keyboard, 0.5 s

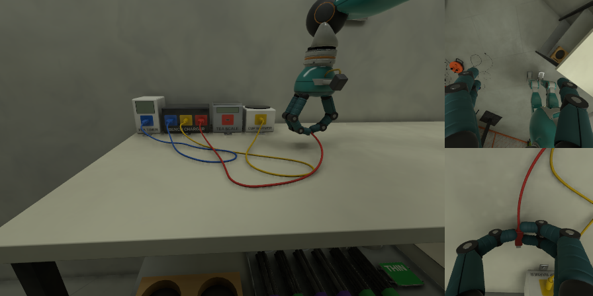R 202 119 431, 0 100 0, -99 0 -16, 4, tips 0 -11 128, 12 9 130, -12 11 130. L -502 -182 84, 0 100 0, 83 0 56, 126, tips 0 75 145, 12 -74 147, -12 -74 147. Base. Head -34 20. Camera 154, 0 34 94, 100 0 0

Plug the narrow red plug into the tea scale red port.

R> a25 r24 w5 j1 x4
